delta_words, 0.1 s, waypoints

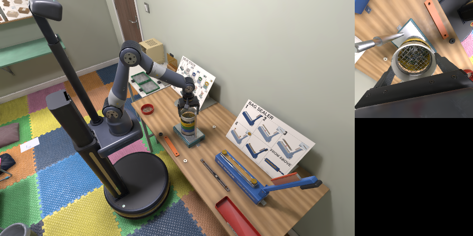R 20 839 839, 0 100 0, -99 0 -15, 102. Base. Camera 1051, -5 72 69, 100 6 0

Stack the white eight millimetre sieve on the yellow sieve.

R left 3 near 2 tipaway 0 close 12 B500501500
